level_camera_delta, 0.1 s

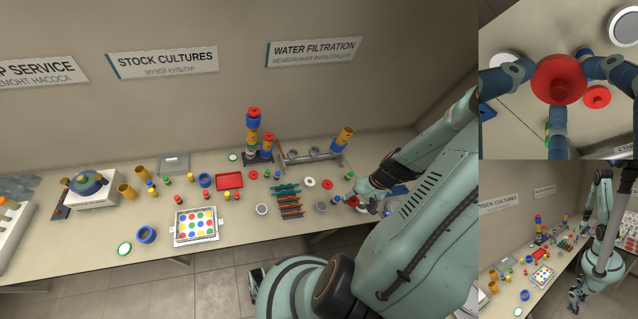R 450 659 276, 1 100 1, -62 0 79, 45, tips 0 -30 146, 27 15 146, -27 15 146. Base. Head -9 54. Camera 770, 0 81 58, 100 0 0

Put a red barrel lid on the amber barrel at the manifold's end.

R504457534500501501485t500508497i489494496m511494496
